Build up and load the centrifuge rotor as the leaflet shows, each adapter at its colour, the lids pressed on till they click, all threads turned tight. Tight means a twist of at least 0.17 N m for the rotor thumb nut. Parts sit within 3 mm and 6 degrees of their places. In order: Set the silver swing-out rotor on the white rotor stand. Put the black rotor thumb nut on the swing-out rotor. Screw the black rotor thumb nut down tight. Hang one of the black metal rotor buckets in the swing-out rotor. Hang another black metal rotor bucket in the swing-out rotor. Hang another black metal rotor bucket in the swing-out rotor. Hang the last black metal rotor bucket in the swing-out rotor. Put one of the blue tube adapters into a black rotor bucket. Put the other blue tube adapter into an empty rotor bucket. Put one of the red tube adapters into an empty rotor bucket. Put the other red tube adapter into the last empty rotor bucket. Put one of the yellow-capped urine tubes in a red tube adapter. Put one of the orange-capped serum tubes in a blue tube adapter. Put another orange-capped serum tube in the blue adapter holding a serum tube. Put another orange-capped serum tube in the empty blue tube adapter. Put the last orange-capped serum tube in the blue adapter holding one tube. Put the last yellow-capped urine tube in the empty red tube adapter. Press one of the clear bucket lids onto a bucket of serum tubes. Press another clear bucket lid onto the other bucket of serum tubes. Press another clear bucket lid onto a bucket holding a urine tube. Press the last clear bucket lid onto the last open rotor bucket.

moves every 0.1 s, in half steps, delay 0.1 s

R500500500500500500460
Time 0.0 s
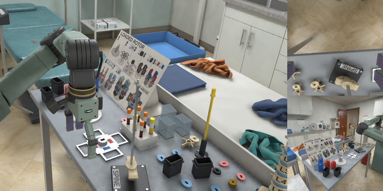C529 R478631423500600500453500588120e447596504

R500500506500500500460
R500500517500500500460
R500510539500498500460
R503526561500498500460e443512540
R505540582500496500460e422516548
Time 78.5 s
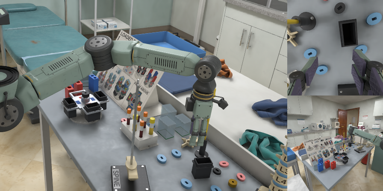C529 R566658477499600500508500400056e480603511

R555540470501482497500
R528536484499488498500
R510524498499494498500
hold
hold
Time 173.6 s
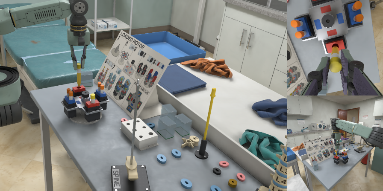C529 R451642570500600500405500470017e371601533

R500544500
R500554500
R500560500
R500558500
R500546500
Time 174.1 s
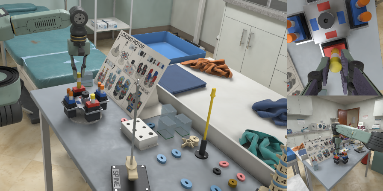C529 R451653570500600500405500470017e369607534

R500530500
R500514500
hold
hold
R500502500500500500513
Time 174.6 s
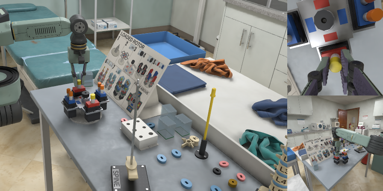C529 R451660569500600500405500470017e369610534

hold
hold
hold
hold
R500490500
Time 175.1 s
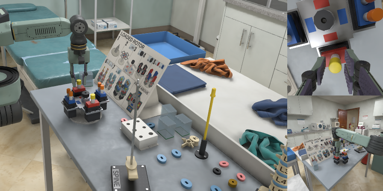C529 R451661569500600500405500470031e369610534

R500478500500500500527
R506452498
R515430494500498500500
R542432481500494500500
R574454468500492500500
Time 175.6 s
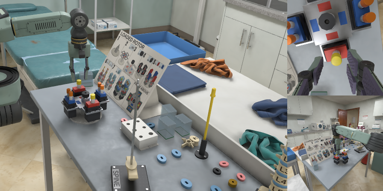C529 R452652569500600500405500470043e370606534

R595480458500494500500
R601500455500494500500
R601514455500492500500
R601520455499492498500
R602526455499492498500
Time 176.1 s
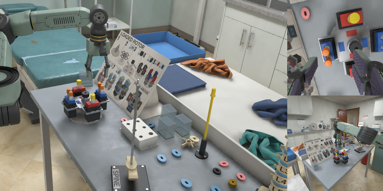C529 R475647559500600500407500463058e388600539

R602526455499492498500
R601526455500494500500
R601526455500494500500
R600526458502492499500
R601526455501492497500
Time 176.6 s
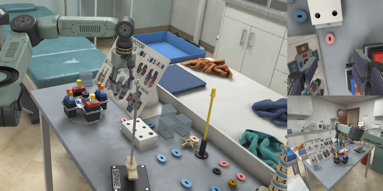C529 R500653548499600500409499458058e411601543

R601526455501492497500
R599526456499494498500
R601526455499494498500
R601528455499492498500
R594526460502492499500
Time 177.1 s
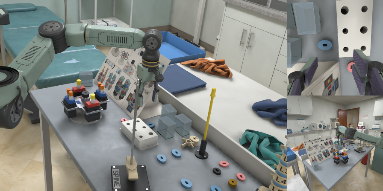C529 R526660537500600499412500452058e436604540

R588522462502494499500
R570518470501496497500
R544512480499496498500
R520506492
hold
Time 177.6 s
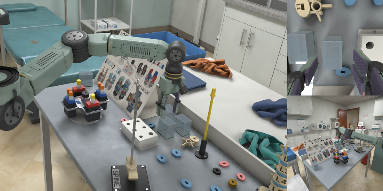C529 R546666528500600500415500447058e456608533

hold
hold
R499508503502500499506
R500518504
R497536508
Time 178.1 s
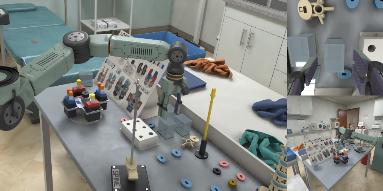C529 R547666528500600500415500447058e456608533

R496550510
R495556509
R498548505500502500485
R499538503
R501526502
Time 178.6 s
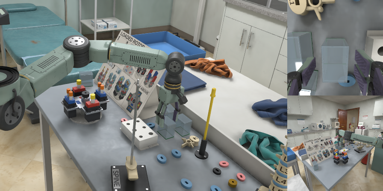C529 R546678530500600500415500447063e456614535

R500514500
hold
hold
R500500500500500500480
hold
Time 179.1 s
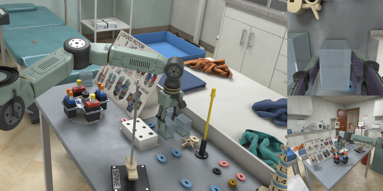C529 R546681530500600500415500448049e456615535

hold
hold
hold
hold
hold
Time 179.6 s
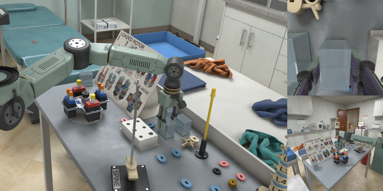C529 R546681530500600500415500448040e456615535

hold
hold
hold
R500486500
R498468501
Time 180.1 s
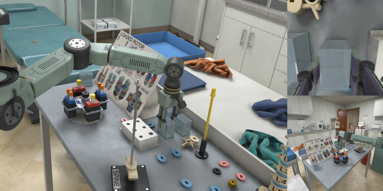C529 R546681530500600500415500448040e456615535

R493436503
R482414509
R459404521
R435414532
R414432543
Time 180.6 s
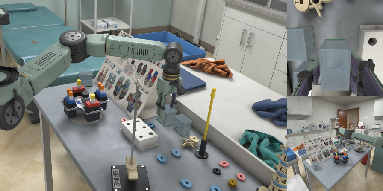C529 R542665531501600501415501448040e452607535

R403450548
R395458551e399470521
R395460551e400472514
R399460549
R396460552
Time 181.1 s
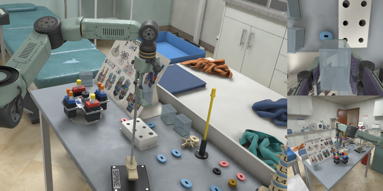C529 R518651543501600501415501448040e428599541

R395458551
R397458550
R399460549
R402466550
R403486548
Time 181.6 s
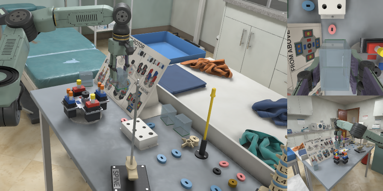C529 R492641556501600500415501448040e404595540

R419512539498502501500
R447530528
R479532513
R496522501
hold
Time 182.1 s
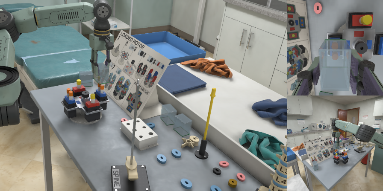C529 R475643564501600499414500448040e390598539

R500500500
hold
R501502502
R504508500502498506500
R506518500506498509500
R510536498508498514500
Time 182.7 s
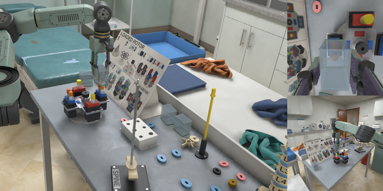C529 R475645564499600500415499448040e390599539

R507550497506500515500
R507552497
R504546499501500504500
R500534500
R498522501
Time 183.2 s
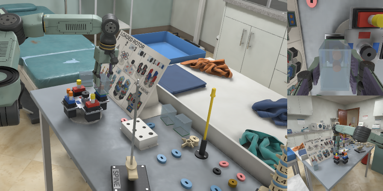C529 R477656564490599504415494447040e395600541

R498512501
R498506501
R496504500
R496504500
R494506502498500494500
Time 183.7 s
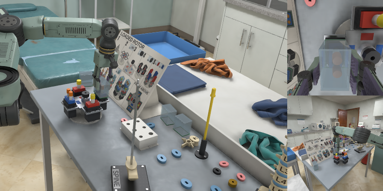C529 R477659564490599504415494447040e394602541

R494506502496500489500
R494504502495500487500
R494504502497500486500
hold
hold
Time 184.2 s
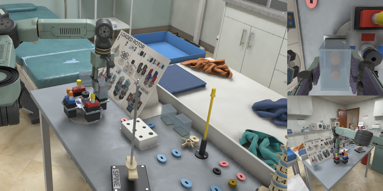C529 R475660564499600501415500447040e389605541

hold
R500506500
R498514501
R500518500
R500522500
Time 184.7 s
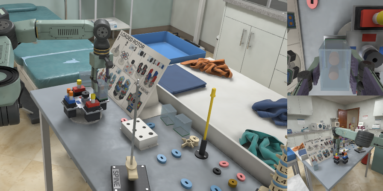C529 R475661564500600501415501447040e388606541

hold
hold
hold
R499526503
R499530503
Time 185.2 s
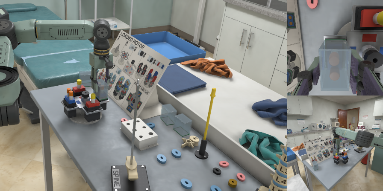C529 R475661564500600502415501447040e388606541

hold
R500530500
hold
hold
hold
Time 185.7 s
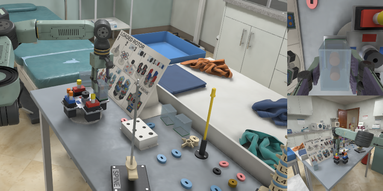C529 R475662564500600501415500447040e388606541

R498516501
R498504501502500499513
R498502501
R500498500
hold
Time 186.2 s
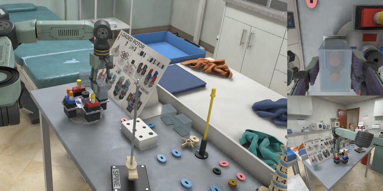C529 R475662564500600501415500447051e388606541

R500496500
R500488500
R500472500500500500511
R504446499
R512428493
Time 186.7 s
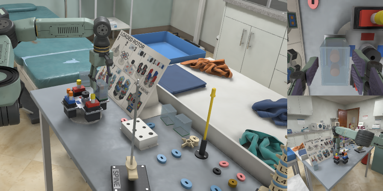C529 R475658564500600501415501447058e388605541

R537438474
R563466458
R570492455
R567506458e554492506
R573514456497498499500e561494506
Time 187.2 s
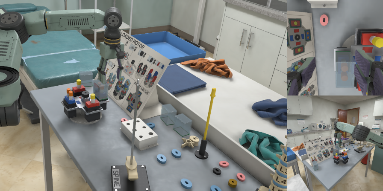C529 R487647556500600501415500447064e398598541

R585518449
R595520447
R597518452
R601518455
R605520460
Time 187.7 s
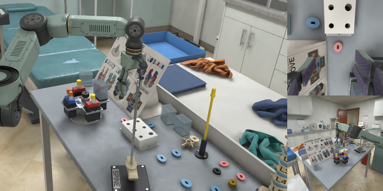C529 R510652544500600500415500447064e418598542

R605520467
R607520470
R608520478
R610520484
R608520491501498497500
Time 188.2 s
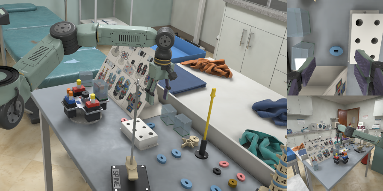C529 R537657537499600500415499447064e445602537

R611520492
R601526494
R587530495
R558530498
R530526501
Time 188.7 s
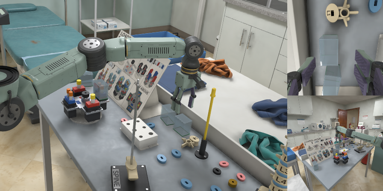C529 R562663534500600500416500446064e471610522

R510516504
hold
hold
hold
R499510503
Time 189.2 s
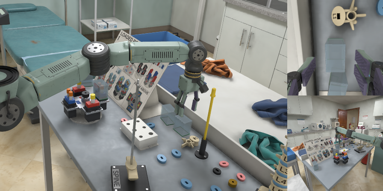C529 R564666535500600500416501446064e475612519

R497520503
R494538507
R493550509
R495554509500498500500
R496550506498498501485
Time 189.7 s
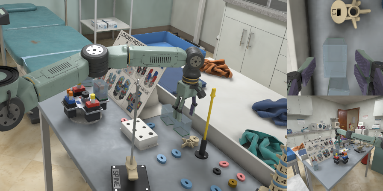C529 R563674536500600500416501446064e474615522

R499538503
R499528503500500500500
R500514500
hold
hold
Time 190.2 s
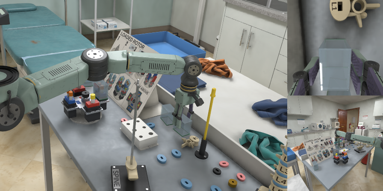C529 R563681537500600500416500445049e473620523

R500500500500500500480
hold
hold
hold
hold
hold
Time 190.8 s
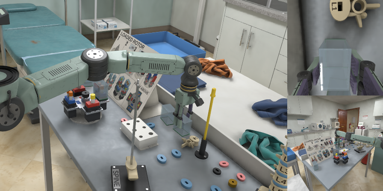C529 R563681537500600500416500445041e473620523

hold
hold
hold
hold
R502486499
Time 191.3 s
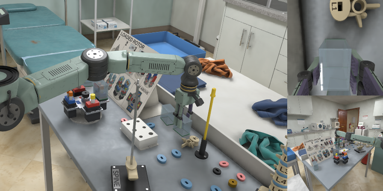C529 R563681537500600500416500445040e473620523

R500466500
R498436501
R494414500
R486398501
R472390500
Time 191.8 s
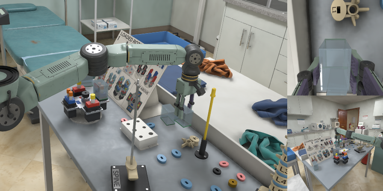C529 R562668537500600500416500445040e473614522

R454394503
R436406506
R417422507
R402442509498502501500
R392464509
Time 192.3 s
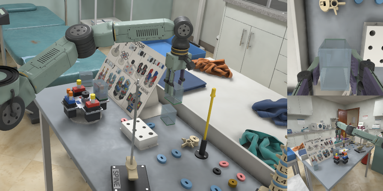C529 R547644538501600501416501445040e461600527

R385482509
R383494510499500503500
R381500509
R381502509
R383502510e384490512
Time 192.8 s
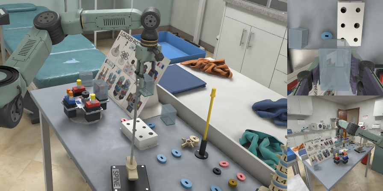C529 R518640540501600501416501446040e431594538

R383502510
R383502510
R381502509
R382500511498502501500
R383502510
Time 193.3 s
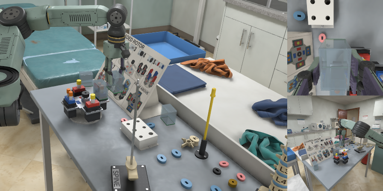C529 R488640542501600501416501446040e401593539

R383502510
R383504510
R385506509
R390510510
R400514508e415524459
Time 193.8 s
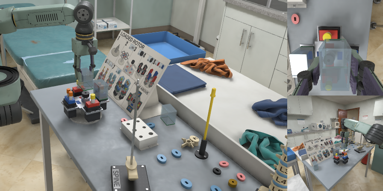C529 R459641544501600500415501447040e373598532

R427518506e439518466
R458518504
R484512502
hold
R500500500
